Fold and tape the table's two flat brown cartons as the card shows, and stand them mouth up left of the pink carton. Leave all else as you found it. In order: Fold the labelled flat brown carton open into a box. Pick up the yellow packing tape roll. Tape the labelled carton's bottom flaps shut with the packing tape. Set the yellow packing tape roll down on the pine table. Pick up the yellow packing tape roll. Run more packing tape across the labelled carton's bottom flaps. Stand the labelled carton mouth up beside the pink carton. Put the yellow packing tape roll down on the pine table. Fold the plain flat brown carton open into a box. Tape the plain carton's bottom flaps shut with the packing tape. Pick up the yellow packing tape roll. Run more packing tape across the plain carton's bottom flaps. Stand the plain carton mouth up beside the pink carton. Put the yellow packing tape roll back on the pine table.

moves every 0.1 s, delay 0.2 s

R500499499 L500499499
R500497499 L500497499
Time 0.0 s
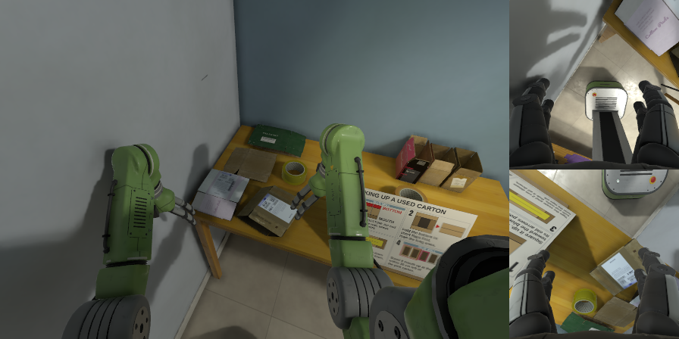C547 R548646352500600500403500475126t518426647i518574647m482574647r482426647e545611279 L435652341500600500597500525126t518574647i518426647m482426647r482574647e444607266

R500490499e500491501 L500490499e500491501
R500482499e500483501 L500482499e500483501
R500476498e500477501 L500476499e500478501
R500474498e500476501 L500474498e500476501
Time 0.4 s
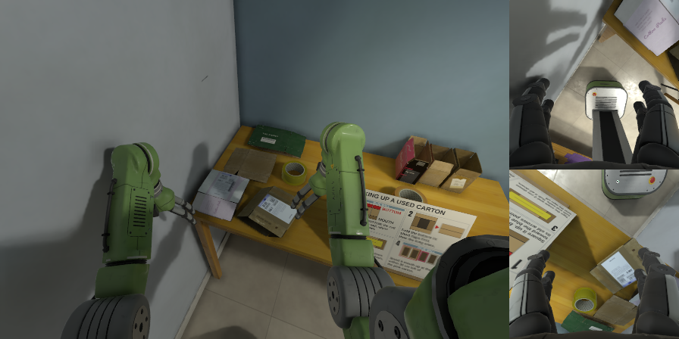C547 R548645352500600500403500475126t518426647i518574647m482574647r482426647e545611279 L435651341500600500597500525126t518574647i518426647m482426647r482574647e444607266

R500475499e500476501 L500475498e500477501
R500477499e500477501 L499477499e500478501
R500479499e500479501 L499479500e500478501
R500483499e500484501 L500484499e500481500
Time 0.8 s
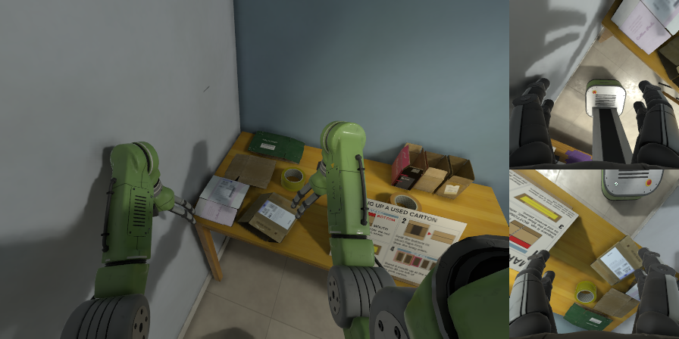C547 R548644352500600500403500475126t518426647i518574647m482574647r482426647e545609280 L435650341500600500597500525126t518574647i518426647m482426647r482574647e444606266

R500491499e499491500 L500491499e501489499
Re500497500 Le500497501
hold
L500499499
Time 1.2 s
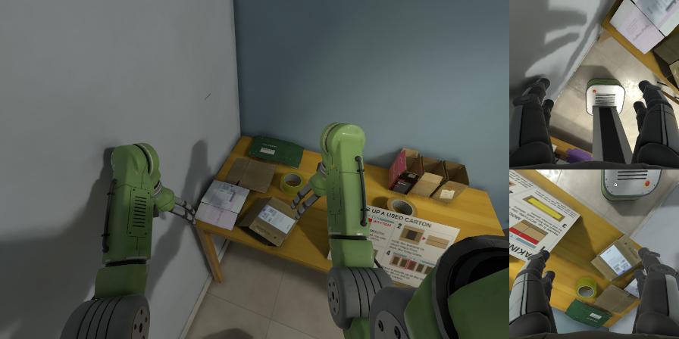C547 R548645352500600500403500475126t518426647i518574647m482574647r482426647e545610279 L435651341500600500597500525126t518574647i518426647m482426647r482574647e444606266

hold
hold
R498499498 L498499498 B500499500
R496499497 L496499498 B500496501
R494499496 L494499497 B501493501
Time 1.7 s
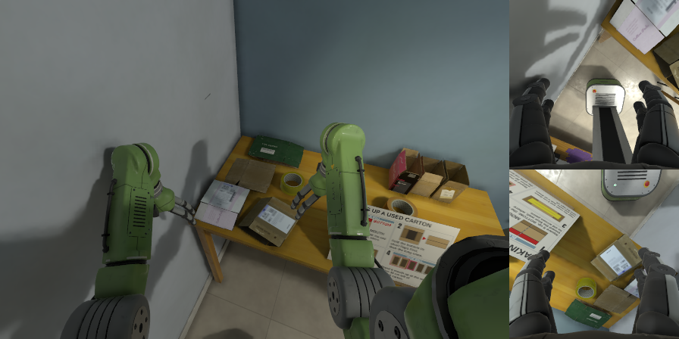C547 R548645351500600500403500475126t518426647i518574647m482574647r482426647e545610279 L434651341500600500597500525126t518574647i518427647m482426647r482574647e444606266

R492499496 L492499496 B501490501
R491500495 L491499496 B501488502
R491500494500501500500 L490500496500501500500i500497499 B501486502
R490499494 L490500496 B502486502
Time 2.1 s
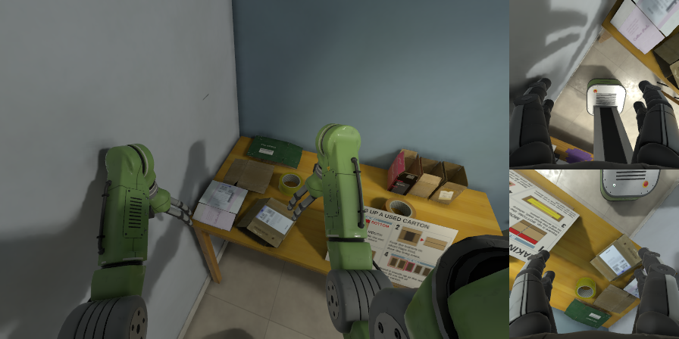C547 R545645350500600500403500475126t518426647i518574647m482574647r482426647e544610278 L432651340500600500597500525126t518574647i518428647m482426647r482574647e443606266

R490499494 L490499496 B502487502
R491499495 L491499496 B501489502
R492499496 L492500496i500500499 B500491501
R494499496 L494499497i500501500 B500494501
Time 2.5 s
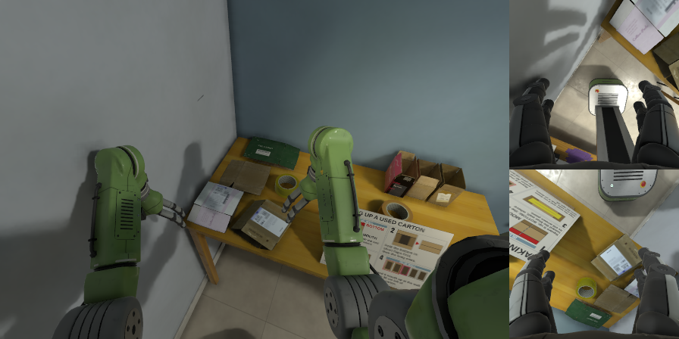C547 R540645348500600500403500476126t518426647i518574647m482574647r482426647e543610276 L426651338500600500597500524126t518574647i518425647m482426647r482574647e441606264

B501497501
R498499498
hold
R499500499 L499500499
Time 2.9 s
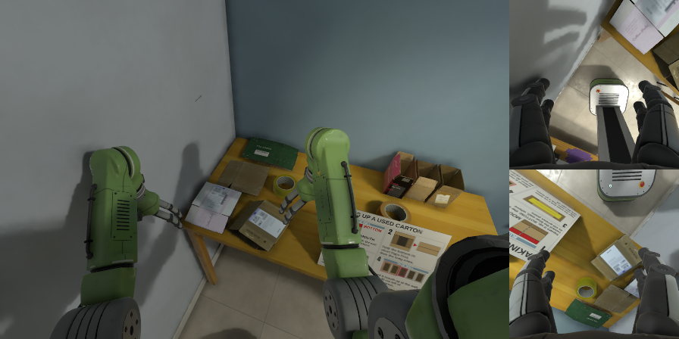C547 R539645347500600500403500476126t518426647i518574647m482574647r482426647e543610276 L425651338500600500597500524126t518574647i518426646m482426647r482574647e441606265

hold
Li500499500
hold
hold
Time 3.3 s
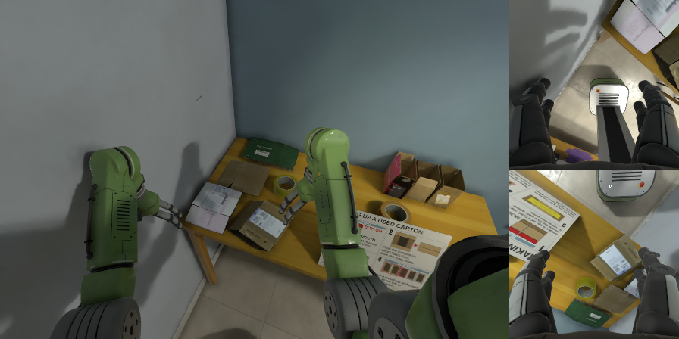C547 R539645347500600500403500476126t518426647i518574647m482574647r482426647e543610275 L425651338500600500597500524126t518574647i518427647m482426647r482574647e441606264

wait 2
L499501499500499501500
L498503498500498503500
L495506497499497505500
L493508496499495507500i500498499
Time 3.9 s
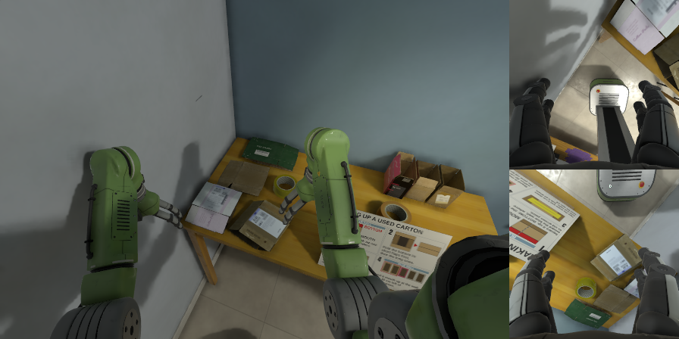C547 R539645347500600500403500476126t518426647i518574647m482574647r482426647e543610275 L425651338499600500597501525126t518574647i518427647m482426647r482574647e441606264

L490511495499494510500i500495498
L487513494499492513500i500493497
L484514494500491516500i500489496
L481514494501490519500i500483494e507510493
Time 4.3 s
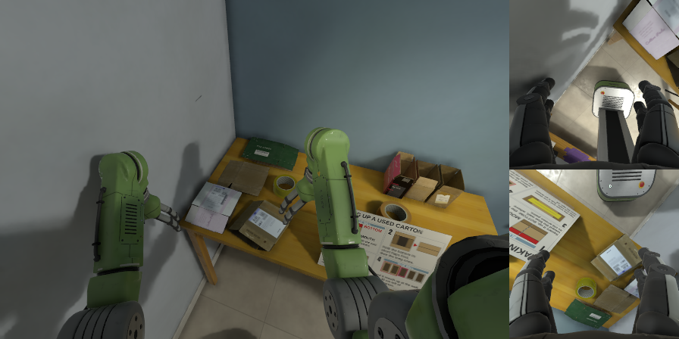C547 R539645347500600500403500476126t518426647i518574647m482574647r482426647e542610275 L422655337489599498594511532124t518574647i518434649m482426647r482574647e442608263

L478513493503490521500i500477492e507510492
L474511494505491523500i500469490e507511490
L472509495507492526500i500460487
L470505497510493528500i500449483
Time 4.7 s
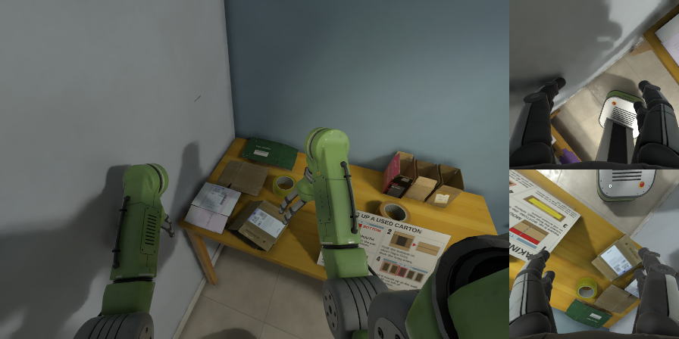C547 R538645347500600500403500476126t518426647i518574647m482574647r482426647e541610276 L415660334460591496580537547104t518574647i518454652m482426647r482574647e445613260

L469498501514495530500i500437479
L469487507518500532500i500426474
L473473517523506535500i500417470e504514481
L495502500500500499500t500497500i500421475m500507500r500493500e501501501 B500500500
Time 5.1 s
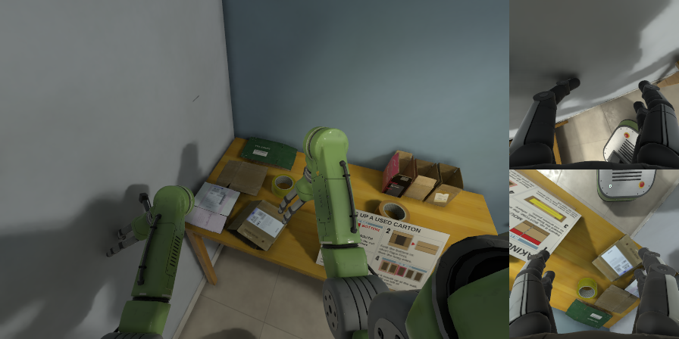C547 R537645347500600500403500476126t518426647i518574647m482574647r482426647e539610276 L408661333430571501558555560085t518574647i518473651m482426647r482574647e446619255

L494515496491498486500t500489500i500425476m500511500r500489500e498498508
Li500478486m500510500r500490500e498500502
Li500518509
Li500527512
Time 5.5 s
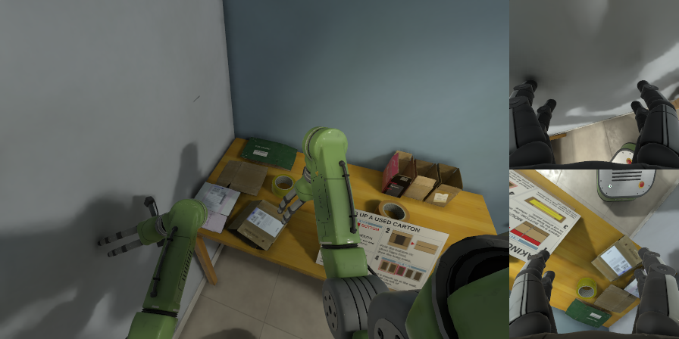C547 R537645347500600500403500476126t518426647i518574647m482574647r482426647e542610276 L409661332420560506548558566126t518567647i518402631m482435647r482565647e450622252

Li500534514
Li500538513
Li500538511
Li500538510
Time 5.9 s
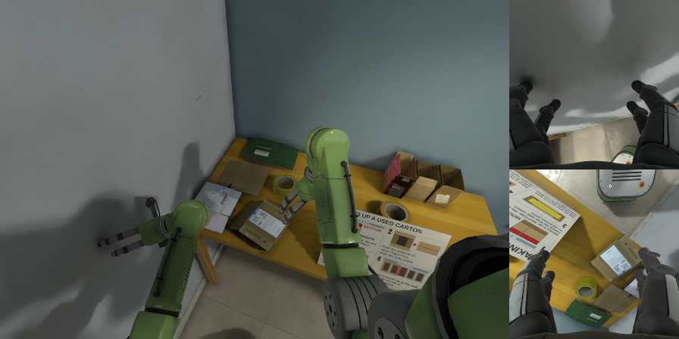C547 R538645348500600500403500476126t518426647i518574647m482574647r482426647e542610277 L409660333419559506547558567126t518563647i518414637m482438647r482562647e450622253

L494503502i500537508
L497503501t500507500i500527510m500493500r500507500
L506503498t500511500i500518510m500488500r500512500
L518499493i500506508
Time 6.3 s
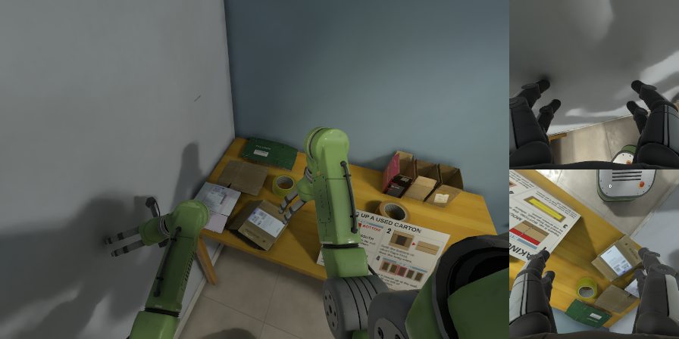C547 R538645348500600500403500476126t518426647i518574647m482574647r482426647e542610276 L409660333419558505546558567116t518563647i518431643m482438647r482562647e450622253

L529488488i500488501
L536479485i500482496
L538476484i500483494
L532479487i500488495e506493500
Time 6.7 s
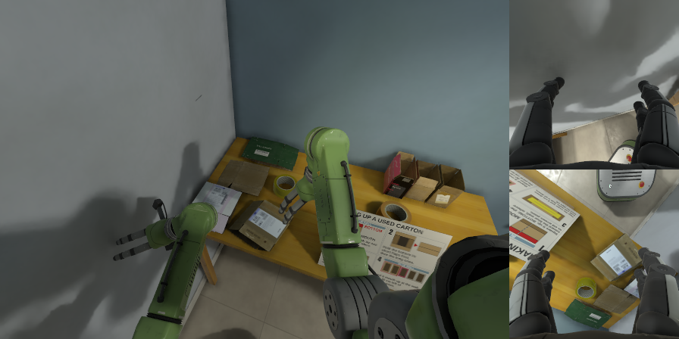C547 R539645347500600500403500476126t518426647i518574647m482574647r482426647e543610275 L420657328421561507550557565117t518574647i518441653m482425647r482575647e454620248

L517489493
hold
hold
hold
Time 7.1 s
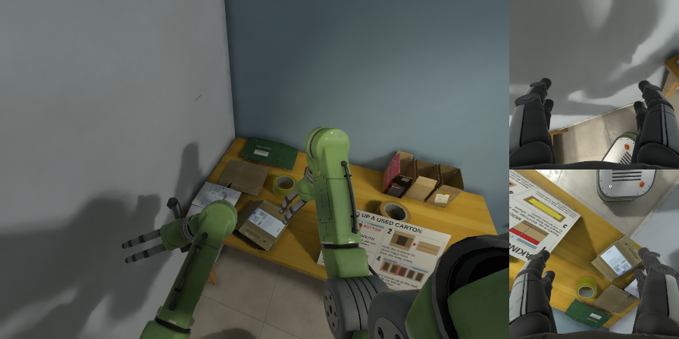C547 R539645347500600500403500476126t518426647i518574647m482574647r482426647e542610276 L430650325421561508551557564126t518574647i518427647m482426647r482574647e454618248

hold
hold
L501499497
L501499497
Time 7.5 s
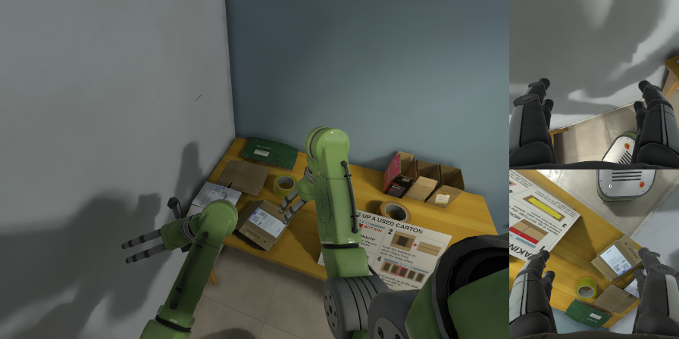C547 R539645347500600500403500476126t518426647i518574647m482574647r482426647e543610275 L430651325421561507550557564126t518574647i518426647m482426647r482574647e455618247

hold
L499499499
hold
hold
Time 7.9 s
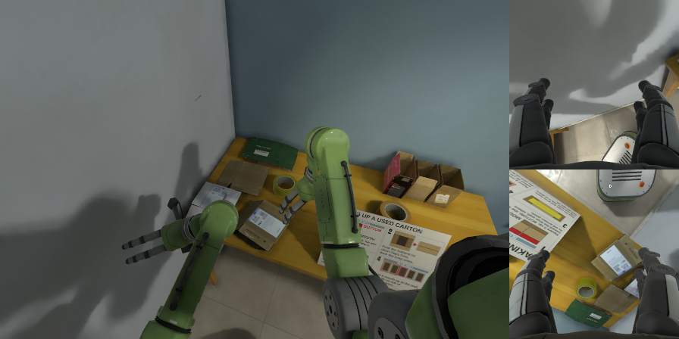C547 R539645347500600500403500476126t518426647i518574647m482574647r482426647e543610276 L430650324421561507550557564126t518574647i518426647m482426647r482574647e454618247

B500498500
B501491501
B502482503
B503472505
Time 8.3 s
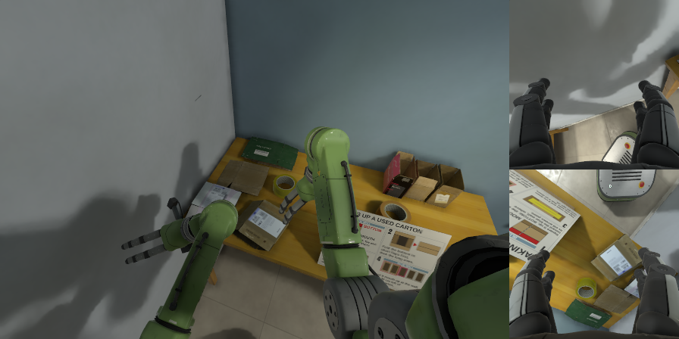C547 R539645347500600500403500476126t518426647i518574647m482574647r482426647e543610276 L430650324421561507550557564126t518574647i518426647m482426647r482574647e455618247

B504464505
B504457506
B505451507
B506446508
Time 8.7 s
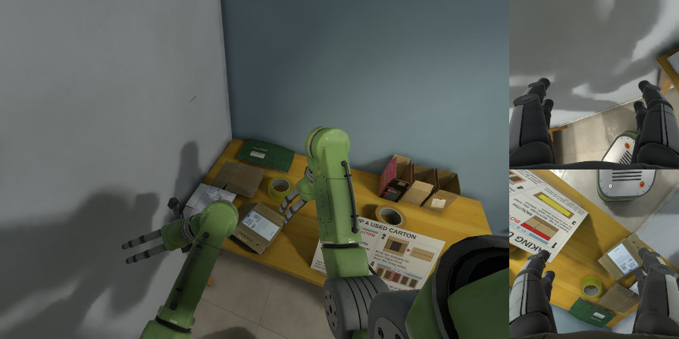C547 R539645348501600500403500476126t518426647i518574647m482574647r482426647e546610277 L431650325421561507551557564126t518574647i518426647m482426647r482574647e458618249

B506443509
B506441509
B506439509
B506439509
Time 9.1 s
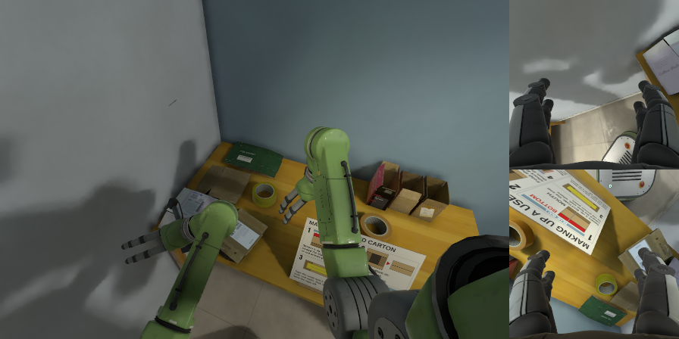C547 R539645347500600500403500476126t518426647i518574647m482574647r482426647e546610277 L430650324421561507550557564126t518574647i518426647m482426647r482574647e458618248

B506441509
B506445508
B505450508
B505456507
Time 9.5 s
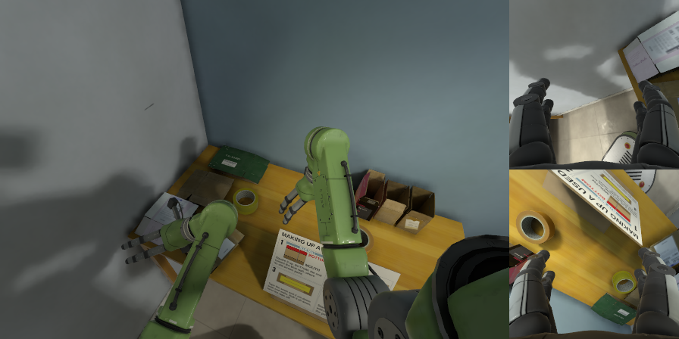C547 R538645347500600500403500476126t518426647i518574647m482574647r482426647e545610277 L430650324421561507550558564126t518574647i518426647m482426647r482574647e456618248

B504463506
B503471504
B502479503
B501488502
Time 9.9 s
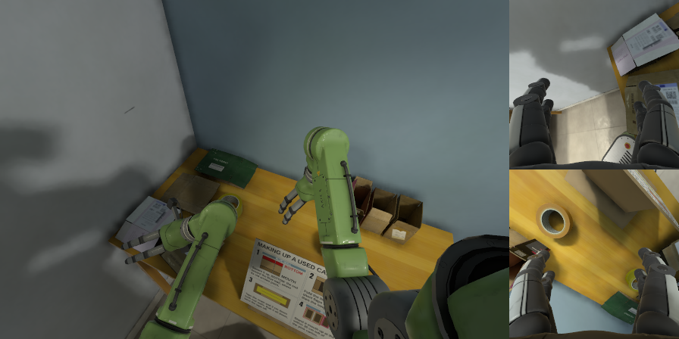C547 R538645347500600500403500476126t518426647i518574647m482574647r482426647e543610275 L430650324421561507550558564126t518574647i518426647m482426647r482574647e454618247

hold
hold
hold
L499499499
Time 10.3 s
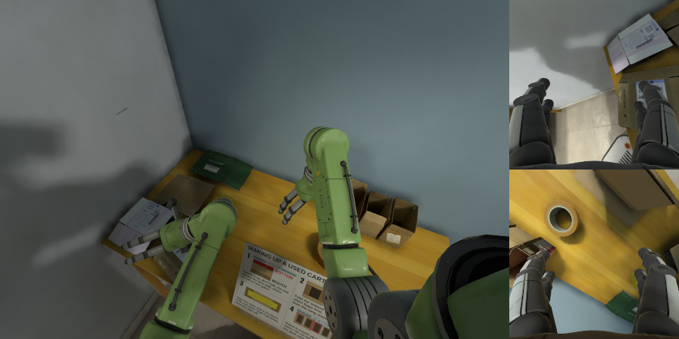C547 R538645347500600500403500476126t518426647i518574647m482574647r482426647e541610275 L429650324421561507550558564126t518574647i518426647m482426647r482574647e453618247

L499498500501501502500
L496496501501501505500
L491493502502501508500
L487491502503502511500
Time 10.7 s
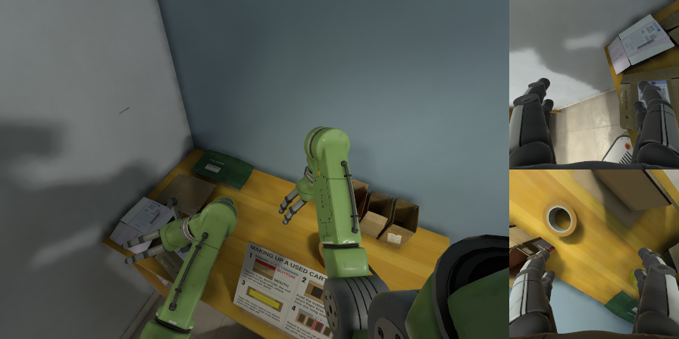C547 R539645347500600500403500476126t518426647i518574647m482574647r482426647e543610276 L430650324421560508550558565126t518574647i518426647m482426647r482574647e455618247

L484489502503504514500
L483486503503505516500
L484482505504506518500e497511492
L486479506504508520500e496513490
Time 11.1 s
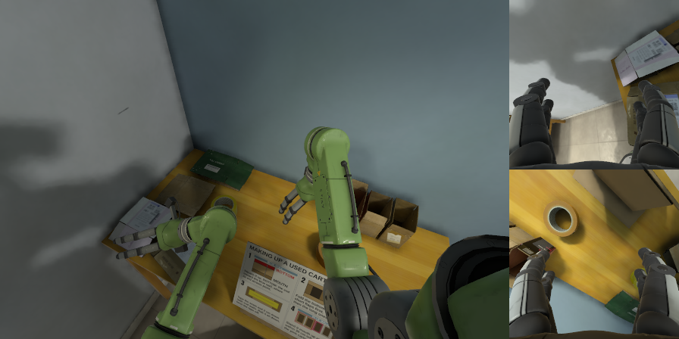C547 R539645347500600500403500476126t518426647i518574647m482574647r482426647e543610276 L423645326411544513542564565126t518574647i518426647m482426647r482574647e453620245

L489477506504509521500e496512488
L492476507504510522500e495512487
L495476508503512523500e495512486
L499478509502513522500e494512484
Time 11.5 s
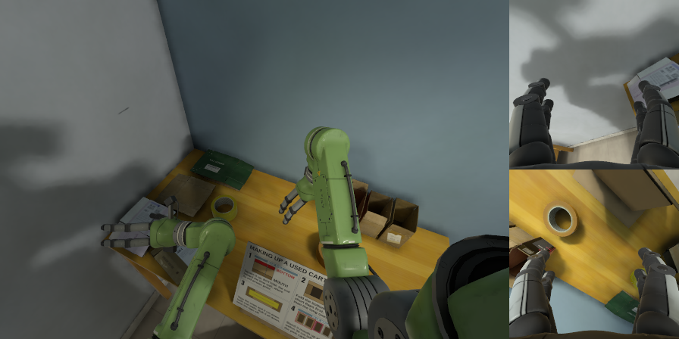C547 R539645347500600500403500476126t518426647i518574647m482574647r482426647e543610276 L418636329405520524531570565126t518574647i518426647m482426647r482574647e452624241

L503482510500515521500e494512483
L506485512498516520500e493512481
L508490512497517518500e493511480
L510496512495518516500e494510478
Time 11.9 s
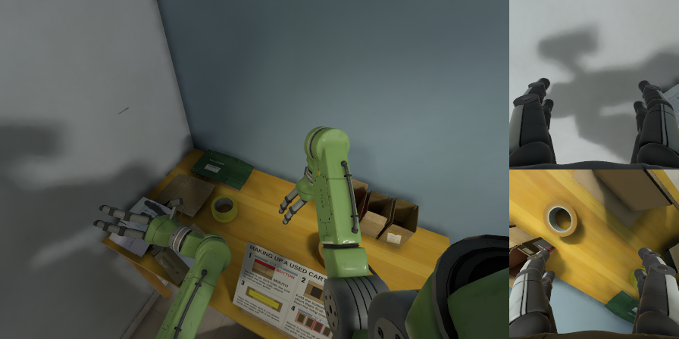C547 R539645347500600500403500476126t518426647i518574647m482574647r482426647e543610276 L418625335412486545519577561126t518574647i518426647m482426647r482574647e449630233

L512502511494518513500e494509478
L513508510492519511500e495508477
L514513510491520509500e496507476
L515517508490520507500e497506476
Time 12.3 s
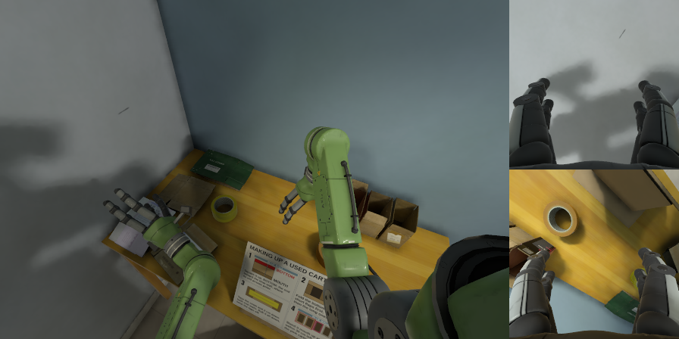C547 R539645347500600500403500476126t518426647i518574647m482574647r482426647e543610276 L423624342431473567515585550126t518574647i518426647m482426647r482574647e447634224

L517520506489520506500e499505476
L519520505489521504500e501504478
L519519505490521503500e503503481
L520516505491521501500e505503486
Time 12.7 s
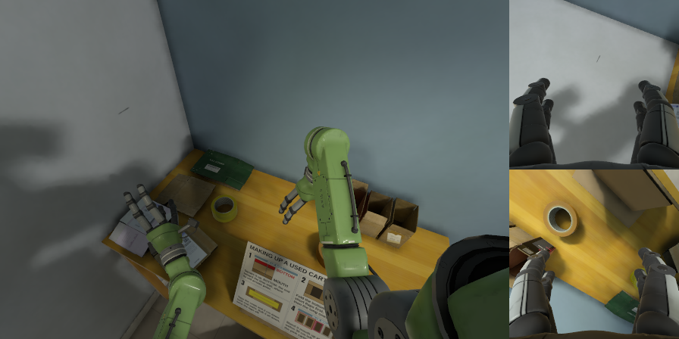C547 R539645347500600500403500476126t518426647i518574647m482574647r482426647e543610276 L431632346457480588518593531126t518574647i518426647m482426647r482574647e446637214

L520512505492521500500e507503491
L520506506493521499500e508503497
L519501507494521498500e508504502
L517496507496520498500e508505507
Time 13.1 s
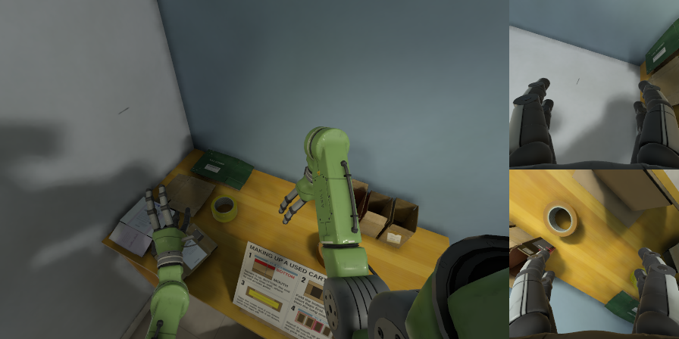C547 R539645347500600500403500476126t518426647i518574647m482574647r482426647e543610276 L440639349486491599523597512126t518574647i518426647m482426647r482574647e448638211

L514495505496520499500
L513492503497520499500
L510492500496519500500
L507492496496518502500e503504516
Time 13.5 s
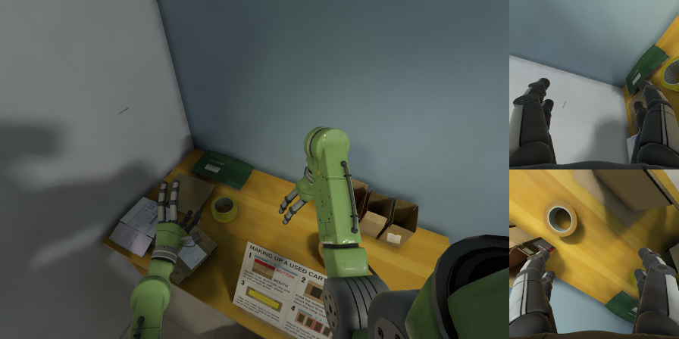C547 R539645347500600500403500476126t518426647i518574647m482574647r482426647e543610276 L449638352515498599527596498126t518574647i518426647m482426647r482574647e451640215

L504494492496517503500e501506516
L502497489495517504500e500505516
L500499486494516505500e498503516
L496501484494515506500e497503515
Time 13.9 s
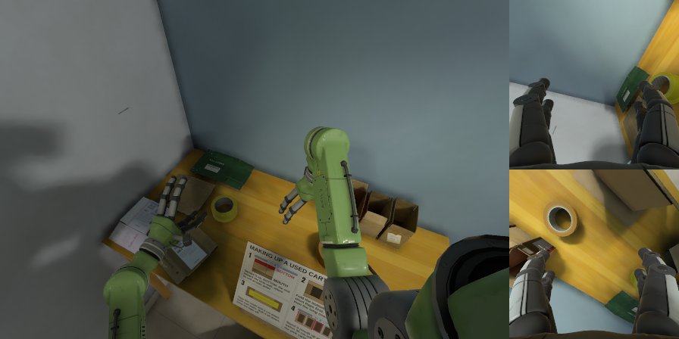C547 R539645347500600500403500476126t518426647i518574647m482574647r482426647e543610276 L452636350540505591522597485126t518574647i518426647m482426647r482574647e452642221

L493502482494514508500e496502515
L490505481494512509500e495502514
L488508480494511509500e494502513
L485509479493510510500e493502513
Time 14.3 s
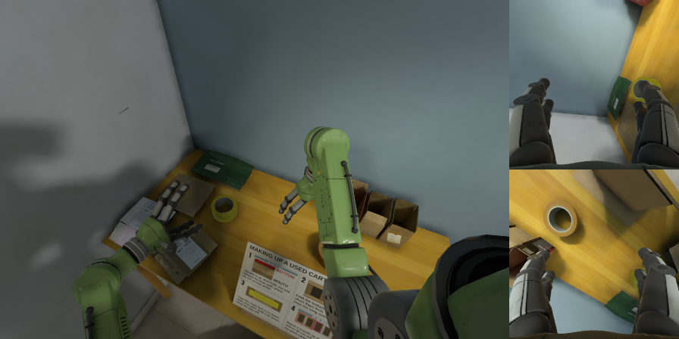C547 R539645347500600500403500476126t518426647i518574647m482574647r482426647e543610276 L451638342557518580507596473126t518574647i518426647m482426647r482574647e451643226

L482509479493509511500e492501512
L480510479493507511500e492501511
L479511480493506511500e492501510
L478511480493505512500e492500509
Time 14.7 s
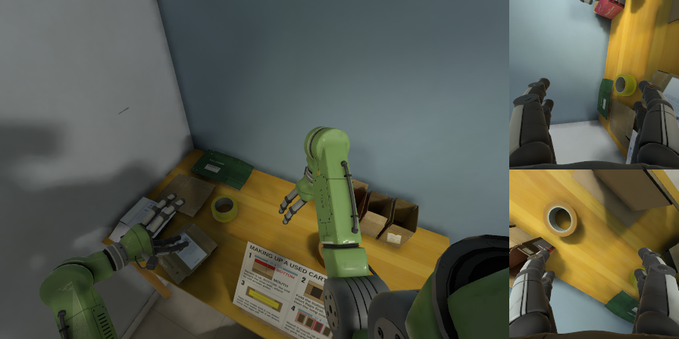C547 R539645347500600500403500476126t518426647i518574647m482574647r482426647e543610276 L445642334563532571491593465126t518574647i518426647m482426647r482574647e449643230

L477510481494504511500e492500508
L478509482494503510500e492500508
L478509484494503510500e492500507
L479508485495502510500e493500506
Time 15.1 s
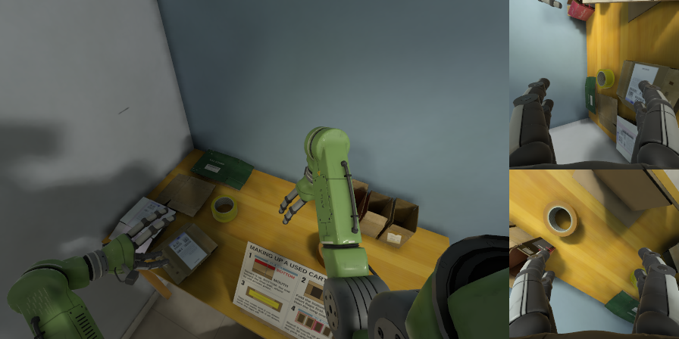C547 R539645347500600500403500476126t518426647i518574647m482574647r482426647e543610276 L435648324560551562472586457126t518574647i518426647m482426647r482574647e446644233

L480507486495501509500e494500505
L482506488496501508500e494500504
L485504490497501506500
L488503491497500505500
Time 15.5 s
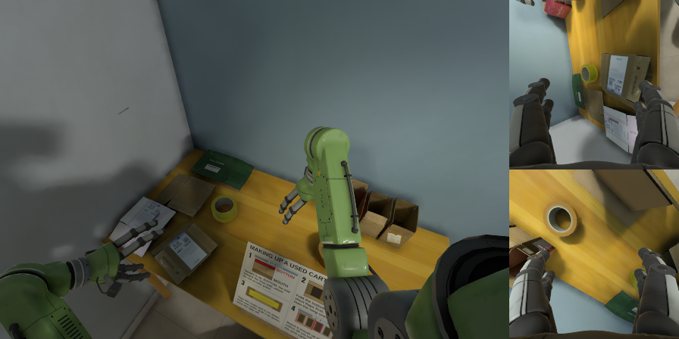C547 R539645347500600500403500476126t518426647i518574647m482574647r482426647e543610276 L425652318554563556459577452126t518574647i518426647m482426647r482574647e444644235

L491503493497500504500
L494501495498500503500
L496500497
L499500498500500501500
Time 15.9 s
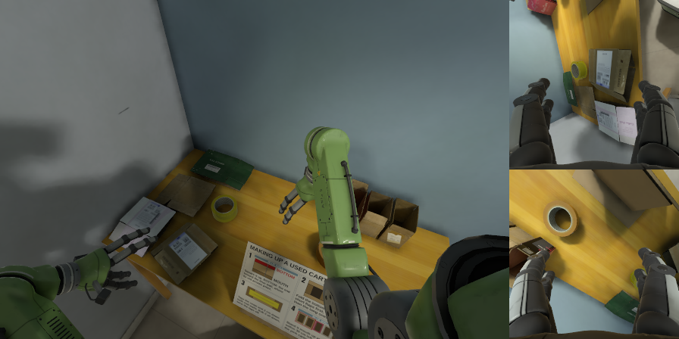C547 R539645347500600500403500476126t518426647i518574647m482574647r482426647e543610276 L420654315549569553454573449126t518574647i518426647m482426647r482574647e443643236

hold
hold
hold
hold
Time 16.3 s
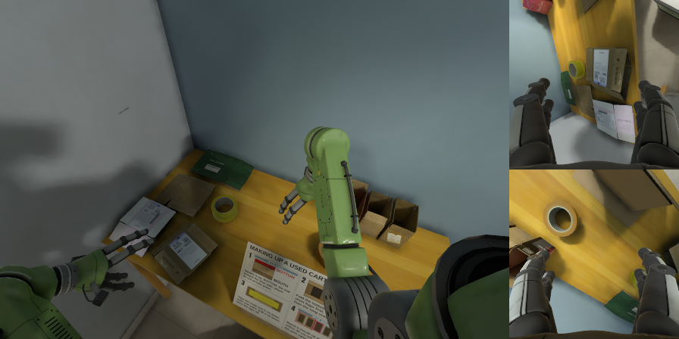C547 R539645347500600500403500476126t518426647i518574647m482574647r482426647e543610276 L420654314548570553453572449126t518574647i518426647m482426647r482574647e443643236

L500499500
L501500501
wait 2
R497500500500499500500 L500499501t500499500i500501500m500501500r500499500
R477506508500496500500t500506500i500494500m500494500r500506500 L498499509t500494500i500506500m500507500r500493500
